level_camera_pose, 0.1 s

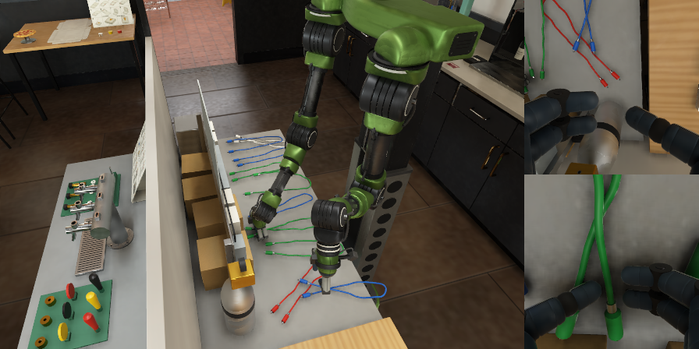R -39 1227 974, 0 100 0, 41 0 -91, 17, tips 0 -17 130, 12 16 131, -12 16 131. L 151 878 542, -4 98 17, 5 18 -98, 23, tips 0 20 129, 12 -19 131, -12 -19 130. Base. Camera 1229, -1 66 75, 100 2 0
R490807494500600500541500409017t500500500i500500500m500500500 L538720386496598517505518402023t500500500i500500500m500500500 B500500500

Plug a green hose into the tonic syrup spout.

R490808494500600500541500409018t500499500 L538720386496598517505517402023
